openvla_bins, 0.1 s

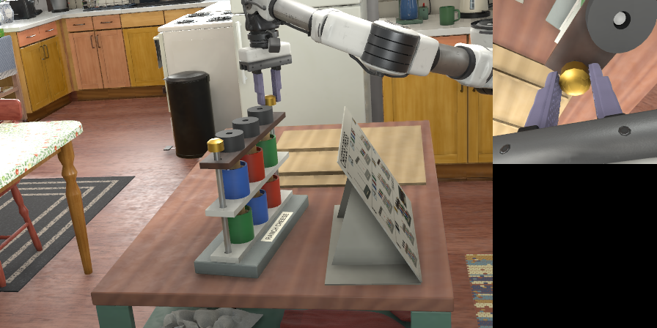R 52 -152 1599, 10 94 32, -88 23 -41, 30. Base. Camera 1501, -10 -94 -31

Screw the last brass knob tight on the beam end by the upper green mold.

128 128 128 132 167 141 61 128 128 128
